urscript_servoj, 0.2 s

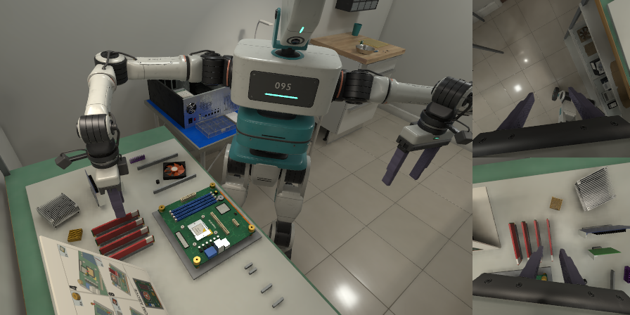R joints 101 64 -103 90 -85 86 84, 480 -403 89, 0 1 -100, -87 -50 0, 42. L joints 121 87 -96 128 107 -108 -110, 300 368 199, 0 0 -100, 45 -89 0, 90. Torso joints 367. Base. Camera 949 -44 703, -78 -7 -63, -15 99 7
servoj([1.7550, 1.1216, -1.8016, 1.5635, -1.4823, 1.5061, 1.4748]) # right
rq_move(170) # right
servoj([2.1115, 1.5204, -1.6783, 2.2380, 1.8656, -1.8885, -1.9150]) # left
rq_move(77) # left
set_torso([0.367])
set_base([0.000, 0.000, 0.0000])

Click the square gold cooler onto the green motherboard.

servoj([1.7503, 1.0659, -1.8362, 1.3295, -1.4610, 1.4851, 1.3451]) # right
servoj([2.1115, 1.5190, -1.6784, 2.2367, 1.8660, -1.8891, -1.9149]) # left
